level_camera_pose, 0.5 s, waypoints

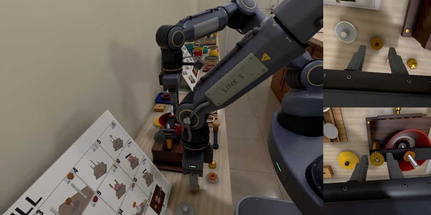R 19 312 565, 1 100 0, -21 0 -98, 35. L 53 432 344, 0 100 0, 24 0 97, 44. Base. Camera 1285, -5 50 87, 100 9 0
R505578391501600500479500402035 L513608336500600500524500597044 B500500500

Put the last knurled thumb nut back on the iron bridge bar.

R505578391501600500479500402017
